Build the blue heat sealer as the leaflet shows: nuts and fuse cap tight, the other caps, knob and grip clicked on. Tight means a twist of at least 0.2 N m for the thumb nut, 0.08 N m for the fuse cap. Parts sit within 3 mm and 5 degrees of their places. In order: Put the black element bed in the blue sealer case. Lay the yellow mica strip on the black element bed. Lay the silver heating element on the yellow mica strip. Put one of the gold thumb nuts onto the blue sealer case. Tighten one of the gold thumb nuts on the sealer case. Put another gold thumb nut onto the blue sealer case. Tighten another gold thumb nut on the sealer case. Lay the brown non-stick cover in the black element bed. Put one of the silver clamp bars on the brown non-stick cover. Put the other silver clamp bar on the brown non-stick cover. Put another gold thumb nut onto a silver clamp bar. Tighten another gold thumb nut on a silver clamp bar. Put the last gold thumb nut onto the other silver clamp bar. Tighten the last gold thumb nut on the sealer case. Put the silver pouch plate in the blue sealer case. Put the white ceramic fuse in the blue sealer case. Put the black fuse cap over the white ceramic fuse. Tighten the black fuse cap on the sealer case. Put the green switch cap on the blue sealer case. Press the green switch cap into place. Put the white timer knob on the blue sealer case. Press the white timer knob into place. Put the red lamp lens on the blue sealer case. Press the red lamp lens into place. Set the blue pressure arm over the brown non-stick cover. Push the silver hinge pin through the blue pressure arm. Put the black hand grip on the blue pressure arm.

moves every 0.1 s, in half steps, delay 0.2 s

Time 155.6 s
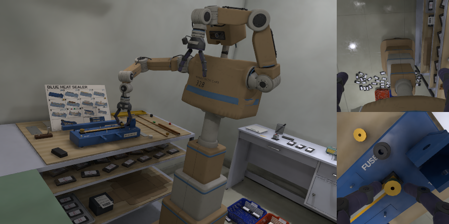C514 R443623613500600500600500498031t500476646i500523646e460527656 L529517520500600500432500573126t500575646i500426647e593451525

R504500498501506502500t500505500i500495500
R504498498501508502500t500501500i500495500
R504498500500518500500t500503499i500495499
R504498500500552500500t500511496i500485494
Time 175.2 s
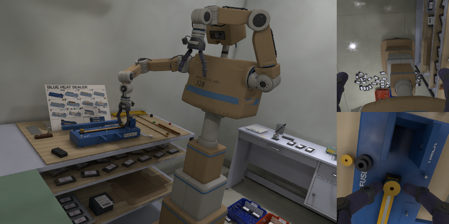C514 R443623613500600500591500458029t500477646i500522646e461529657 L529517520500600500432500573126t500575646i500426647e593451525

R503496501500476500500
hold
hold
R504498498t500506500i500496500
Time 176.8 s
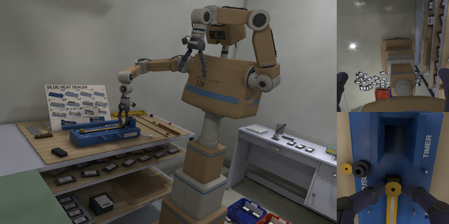C514 R443624613500600500553500415017t500483646i500517646e461530657 L529517520500600500432500573126t500575646i500426647e593451525

R504496498500598500500
R504496498500564500500
hold
hold
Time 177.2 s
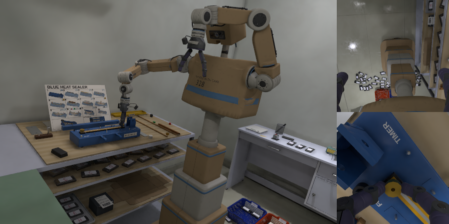C514 R443624613500600500492500400017t500483646i500517646e461531657 L529517520500600500432500573126t500575646i500426647e593450525

hold
R504494498500496500500t500510496i500486495
R504494498500486500500t500499500i500499500
R504492498500450500500t500498500i500502500
R504492500500412500500t500496500i500504500
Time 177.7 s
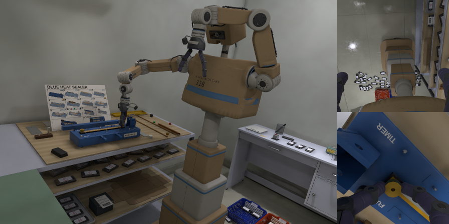C514 R443624613500600500492500400018t500482646i500517646e461531657 L529517520500600500432500573126t500575646i500426647e593451525

R503494501498394501500t500497500i500505500
R503496501500388500500
R503496501501390502500i500502500
R502496499501390502500t500498500i500501500e495486494
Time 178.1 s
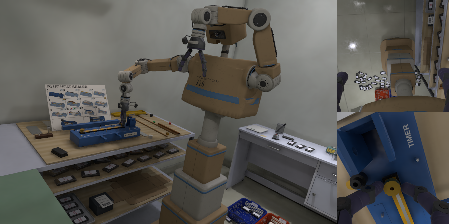C514 R443623613500600500553500415027t500478646i500521646e461530657 L529517520500600500432500573126t500575646i500426647e593451525

R503496501500390500500i500501500
R503496501500396500500
R503496501500434500500
hold
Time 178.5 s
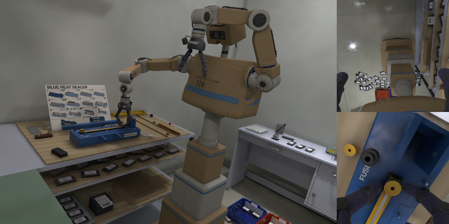C514 R443623613500600500598500480030t500476646i500523646e460528657 L529517520500600500432500573126t500575646i500426647e593451525

hold
R504498500
Rt500506500i500495500
hold
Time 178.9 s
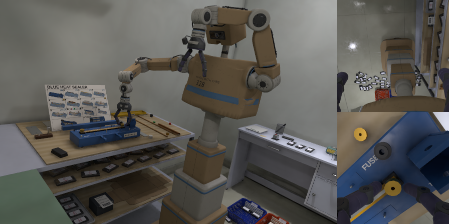C514 R443623613500600500600500499031t500476646i500523646e460528657 L529517520500600500432500573126t500575646i500426647e593451525

R502498499500502500500t500506500
R502500499500504500500t500501500i500495500
R504500500500506500500i500495500
R504498500501508502500t500508497i500490497
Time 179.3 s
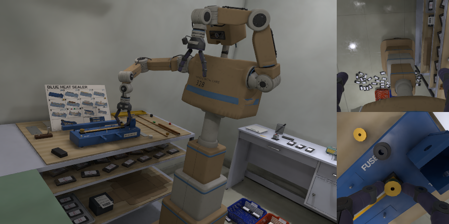C514 R443623613500600500600500498021t500481647i500519646e460528656 L529517520500600500432500573126t500575646i500426647e593451525

R503498501501518502500t500516494i500481492
R503498501500552500500t500522490i500473486
R504498500500586500500t500520491
R504496500500604500500t500521491i500473487
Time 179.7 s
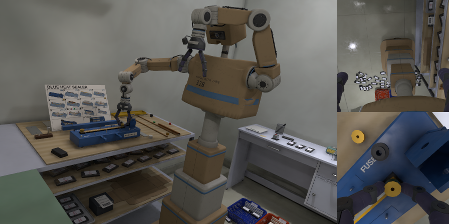C514 R443624613500600500599500486018t500483646i500517646e460529656 L529517520500600500432500573126t500575646i500426647e593451525

R504496498500608500500
R504496498500606500500t500520491
R504496498498606501500
R504496498498608501500e499500498
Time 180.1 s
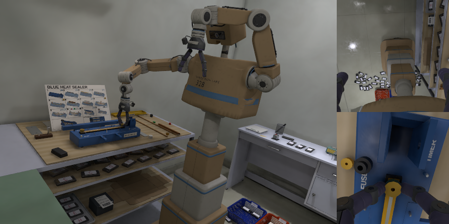C514 R443624613500600500563500422017t500483646i500517646e461531657 L529517520500600500432500573126t500575646i500426647e593451525

R504496498500600500500
R504496498500564500500
hold
hold
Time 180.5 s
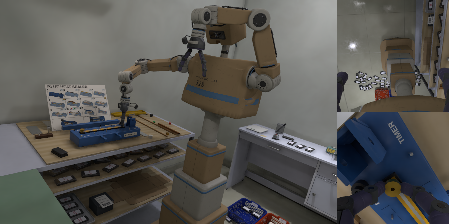C514 R443624613500600500495500400017t500483646i500516646e461531657 L529517520500600500432500573126t500575646i500426647e593451525

R504496498500500500500
hold
Rt500515494i500479491
R504496498500496500500t500505498i500493497
R504494498500488500500t500499500i500501500
R504492500500452500500t500497500i500503500
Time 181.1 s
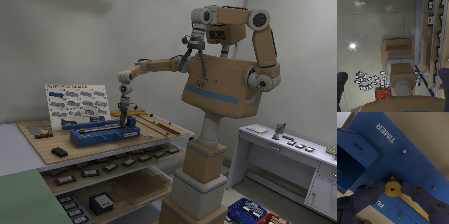C514 R443624613500600500491500400017t500483646i500516646e461531657 L529517520500600500432500573126t500575646i500426647e593451525

R504492500500414500500t500496500i500505500
R503494501500396500500t500496499i500506500
R503496501500392500500t500496499
R503498501500390500500t500498500i500502500
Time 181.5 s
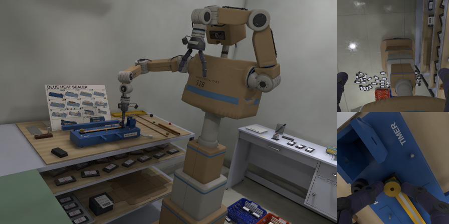C514 R443623613500600500533500406025t500478646i500520646e461530657 L529517520500600500432500573126t500575646i500426647e593451525

R503496501500392500500
R503496501501392502500
R503496501501400502500
R503498501500434500500
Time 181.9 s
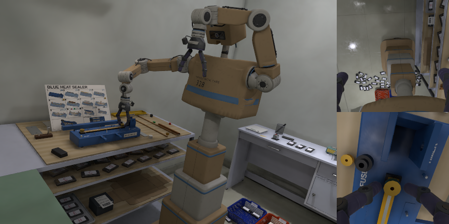C514 R443623613500600500591500458031t500475646i500523646e461529657 L529517520500600500432500573126t500575646i500426647e593451525

hold
R504496498500496500500
hold
Rt500505500i500496500
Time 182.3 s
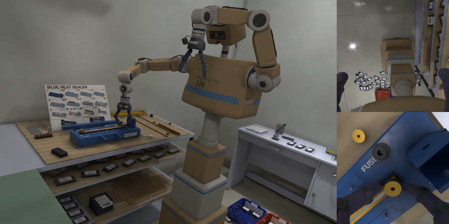C514 R443623613500600500600500496031t500475646i500523646e460529657 L529517520500600500432500573126t500575646i500426647e593451525

R503498501
R503500501500504500500t500505500i500496500
Rt500505500i500496500
R504498498500504500500t500505500i500496500
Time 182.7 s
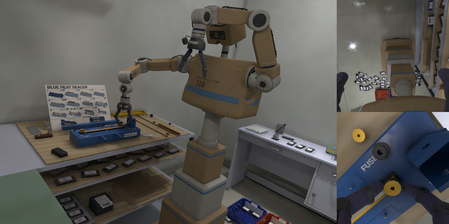C514 R443624613500600500600500496024t500480646i500520646e460529656 L529517520500600500432500573126t500575646i500426647e593451525

R504498498500508500500t500499500i500496500
R504498500500518500500t500504498i500494498e498496496
R504498500499552503500t500512495i500484494
R504498500501586502500t500520491i500475488
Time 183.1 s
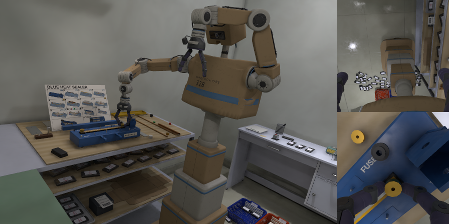C514 R443624613500600500600500490021t500481646i500518647e460529656 L529517520500600500432500573126t500575646i500426647e593451525

R504496500500600500500t500520491i500474487
R504496498500604500500t500520491
R504496498500606500500
R504496498498606501500
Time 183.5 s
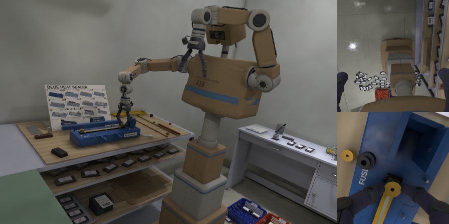C514 R443624613500600500576500435017t500483645i500516646e461530657 L529517520500600500432500573126t500575646i500426647e593451525

R504496498498606501500
R504496498500596500500e500502496
R504496498500562500500
hold
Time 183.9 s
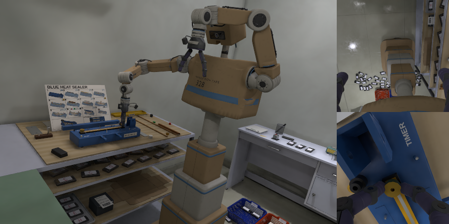C514 R443624613500600500508500400017t500483645i500516646e461532657 L529517520500600500432500573126t500575646i500426647e593451525

hold
hold
R504494498500496500500t500510496i500487495
R504492498500486500500t500499500i500499500
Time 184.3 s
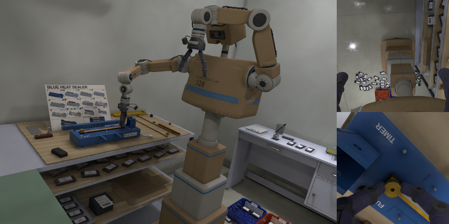C514 R443624613500600500490500400017t500482645i500516646e461531657 L529517520500600500432500573126t500575646i500426647e593450525

R504492500500450500500t500498500i500502500
R504492500500412500500t500497500i500504500
R503494501500394500500t500497500i500504500
R503496501500394500500
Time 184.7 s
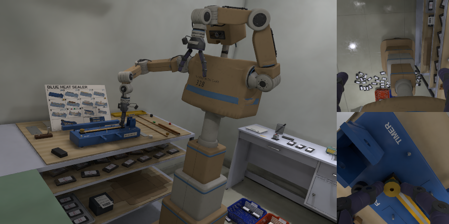C514 R443623613500600500525500403023t500479646i500518646e461531657 L529517520500600500432500573126t500575646i500426647e593450525

R503496501500392500500
R503496501500392500500i500502500
R503496501501392502500t500499500e495488494
R503496501501400502500i500502500
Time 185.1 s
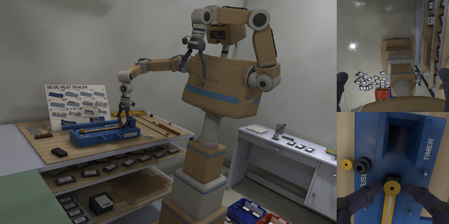C514 R443623613500600500587500450028t500477646i500521646e461530657 L529517520500600500432500573126t500575646i500426647e593451525

R503496501500436500500
R503498501500476500500
hold
hold
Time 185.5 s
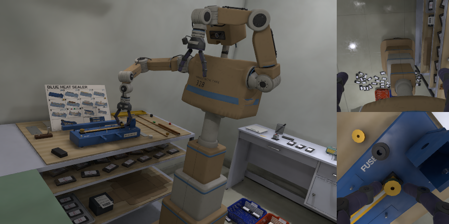C514 R443623613500600500600500496030t500476646i500523646e460528657 L529517520500600500432500573126t500575646i500426647e593451525

R504498500500502500500t500505500i500496500
R504498500500504500500
R504498500500504500500t500505500
R503500501500504500500t500505500i500496500
R502498499500508500500t500500499i500496501
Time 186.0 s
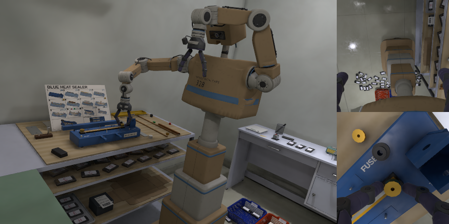C514 R443624613500600500600500495023t500480646i500520646e460528657 L529517520500600500432500573126t500575646i500426647e593451525

R504498498500518500500t500499500i500499501
R504498500500552500500t500507497i500491496
R504496500500584500500t500516494i500481491
R504496500500602500500t500521491i500473486
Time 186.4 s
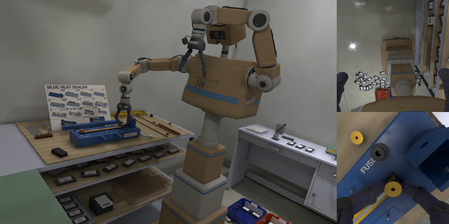C514 R443624613500600500599500484022t500480646i500519647e460529656 L529517520500600500432500573126t500575646i500426647e593451525

R504496498500606500500i500474488
R504494498500606500500
R504494498500606500500t500519492
R504496498500606500500e501504497
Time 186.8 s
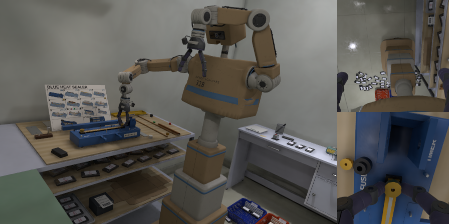C514 R443624613500600500562500422017t500483645i500517646e461531657 L529517520500600500432500573126t500575646i500426647e593451525

R504496498500596500500
R504494498500564500500
hold
hold
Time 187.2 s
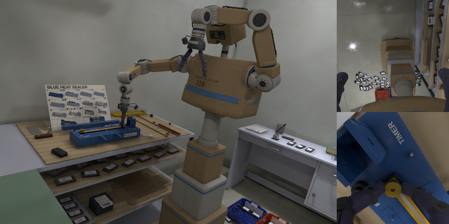C514 R443624613500600500495500400017t500483645i500517646e461532657 L529517520500600500432500573126t500575646i500426647e593451525

hold
R504494498499496503500t500510497i500486495
R504492498499488503500t500501500i500499500
R504492498500450500500t500498500i500502500
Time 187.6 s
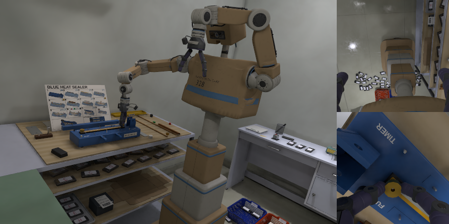C514 R443624613500600500491500400018t500482646i500517646e461532657 L529517520500600500432500573126t500575646i500426647e593451525

R504492500500412500500t500496500i500504500
R503494501500392500500t500497499i500504500
R503496501500390500500
R503496501500390500500e495488494
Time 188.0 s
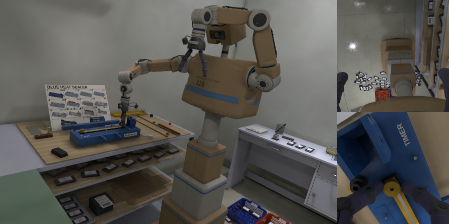C514 R443623613500600500544500410025t500478646i500520646e461531657 L529517520500600500432500573126t500575646i500426647e593451525

R503496501501390502500t500499500i500502500
R503496501501390502500
R503498501500396500500
R503496501500436500500t500499500
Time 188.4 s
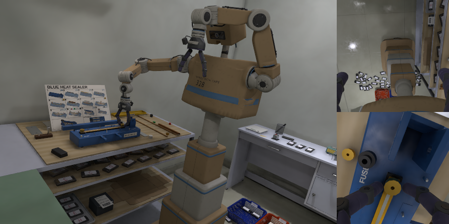C514 R443623613500600500596500471029t500477645i500522646e460529657 L529517520500600500432500573126t500575646i500426647e593451525

Ri500501500
hold
hold
hold
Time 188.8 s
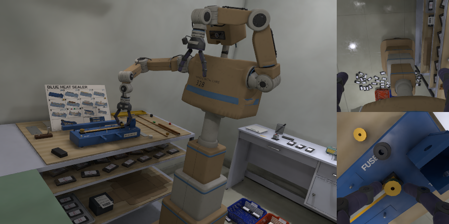C514 R443623613500600500600500499031t500476645i500524646e460528657 L529517520500600500432500573126t500575646i500426647e593451525

R502498499t500504500i500496500
R502500499
R504500500500502500500i500496500
R504498500500506500500t500504500i500496500
R504498500500510500500i500496500
R504498500500518500500t500499500i500496500
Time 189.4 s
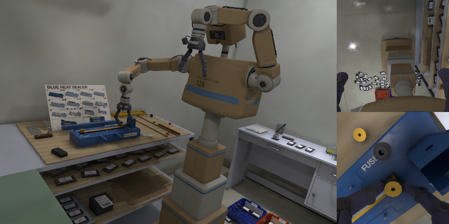C514 R443624613500600500600500497023t500480646i500520646e460529657 L529517520500600500432500573126t500575646i500426647e593451525

R504496500501550502500t500503499i500495498
R504496500501586502500t500511496i500485494
R502498499500604500500t500519493i500476489
R502496499500608500500t500520492i500474488
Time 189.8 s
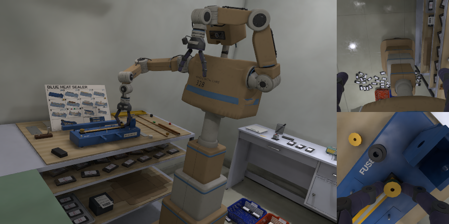C514 R443624613500600500596500471021t500480646i500517646e461530657 L529517520500600500432500573126t500575646i500426647e593451525

R504496498500608500500t500519492i500473488e501504497
R504496498498606501500i500473487
R504496498498606501500
R504496498500602500500
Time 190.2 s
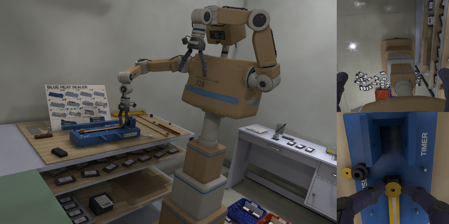C514 R443624613500600500547500412017t500483645i500516646e461531657 L529517520500600500432500573126t500575646i500426647e593450525

R502496499500564500500
R502496499500524500500
hold
hold
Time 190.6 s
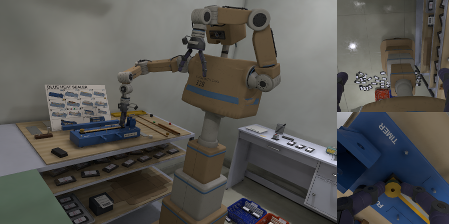C514 R443624613500600500491500400017t500483645i500516646e461532657 L529517520500600500432500573126t500575646i500426647e593451525

R504494498500496500500t500510497i500486495
R504494498500488500500t500501500i500499500
R502492499500452500500t500498500i500502500
R503492501500412500500t500496500i500504500
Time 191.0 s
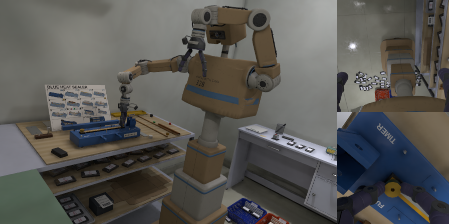C514 R443624613500600500494500400019t500482646i500517646e461532657 L529517520500600500432500573126t500575646i500426647e593451525

R503494501500392500500t500497499i500504499e497488497
R504496500500390500500i500503500
R504496500500390500500i500502500
R503498501500390500500t500499500i500502500
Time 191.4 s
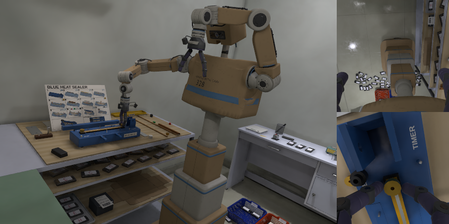C514 R443623613500600500561500421026t500478646i500521646e461530657 L529517520500600500432500573126t500575646i500426647e593451525

R503498501500390500500
R503496501501398502500t500499501i500502501
R504496500499436503500
R504496500500478500500t500499500
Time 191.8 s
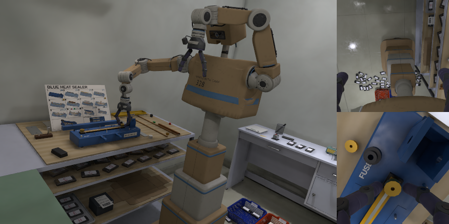C514 R443623613500600500599500488029t500477646i500523646e460529656 L529517520500600500432500573126t500575646i500426647e593451525

hold
R502496499500500500500
hold
hold
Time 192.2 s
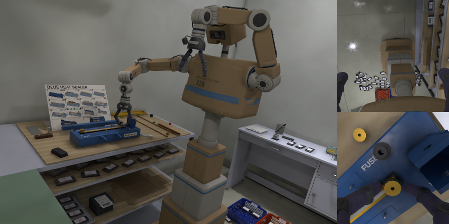C514 R443623613500600500600500499031t500476646i500524647e460529657 L529517520500600500432500573126t500575646i500426647e593451525

R504498500500502500500t500504500i500494499
R504500500
R503500501500504500500t500504501i500494500
R503498501500506500500t500504500i500495500
R504498500500508500500t500505500i500496500
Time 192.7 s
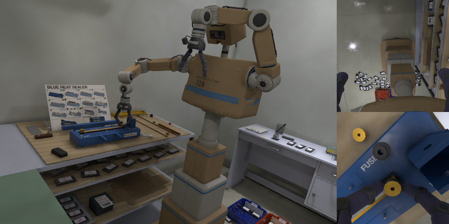C514 R443624613500600500600500497023t500480646i500519646e461529657 L529517520500600500432500573126t500575646i500426647e593451525

R504498500501518502500t500501500i500499500
R502496499501552502500t500508497i500489496e498498496
R504496498500586500500t500515493i500478490
R504498498500602500500t500520491i500471486
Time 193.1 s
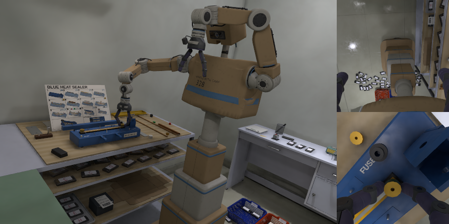C514 R443624613500600500598500478020t500481646i500518647e460529656 L529517520500600500432500573126t500575646i500426647e593451525

R504496498500606500500
R504496498498608501500
R504496500498608501500
R504496498500606500500
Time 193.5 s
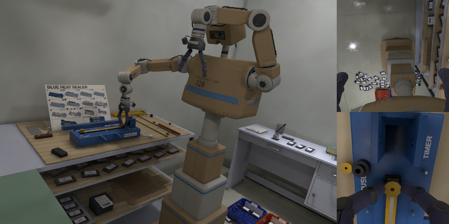C514 R443624613500600500555500416017t500482646i500516646e461531657 L529517520500600500432500573126t500575646i500426647e593451525

R504496498500598500500
R504496498500564500500
hold
hold
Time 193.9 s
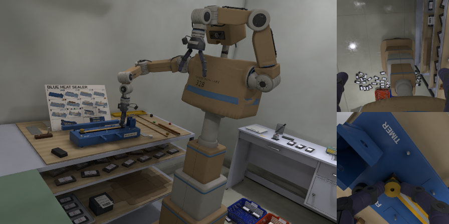C514 R443624613500600500492500400017t500482646i500516646e461532657 L529517520500600500432500573126t500575646i500426647e593451525

hold
R504494500500496500500t500510497i500486495
R504492500500486500500t500499500i500499500
R504492500500450500500t500498500i500502500e497488497
R504494500500414500500t500496500i500504500
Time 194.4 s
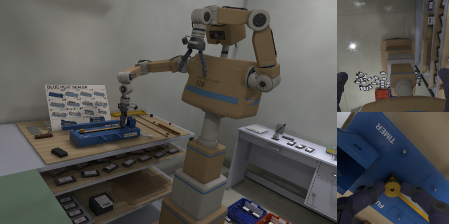C514 R443624613500600500492500400018t500482646i500516646e461532657 L529517520500600500432500573126t500575646i500426647e593451525

R503494501500394500500t500496499i500504499
R503496501500390500500
R503496501500390500500t500499500i500503500
R503498501500390500500
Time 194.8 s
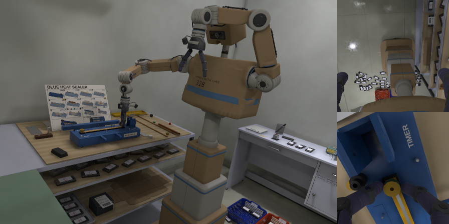C514 R443623613500600500552500415026t500477646i500520646e461530657 L529517520500600500432500573126t500575646i500426647e593451525

R503496501500392500500i500502501
R503496501501398502500
R502496499501434502500t500499500
R503496501500478500500
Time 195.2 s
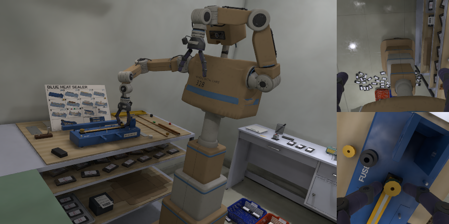C514 R443623613500600500598500478029t500477646i500522646e461529657 L529517520500600500432500573126t500575646i500426647e593451525

hold
hold
R504498498t500505500i500495500
R504500498500502500500
